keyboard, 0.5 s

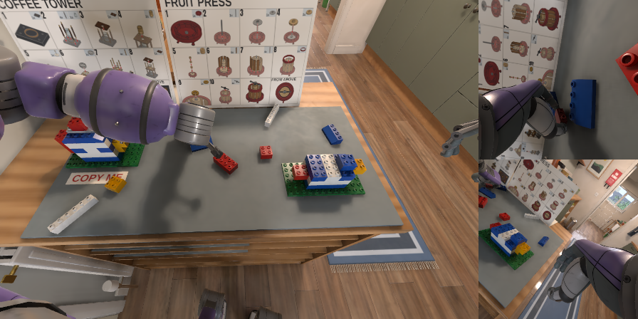R 406 273 185, 0 100 0, -23 0 97, 40, tips 15 19 124, 23 74 125, 6 75 125, -10 40 66. L -174 406 389, -65 74 17, -25 0 -97, 13, tips 15 -28 124, 16 -69 125, 7 -43 71, -10 -40 63. Base. Head 15 55. Camera 434, 0 82 57, 100 0 0

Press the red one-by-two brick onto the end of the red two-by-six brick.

L> a1 r15 k2 q7 l10 x13 middle 0 0 -5 ring 0 -1 -4
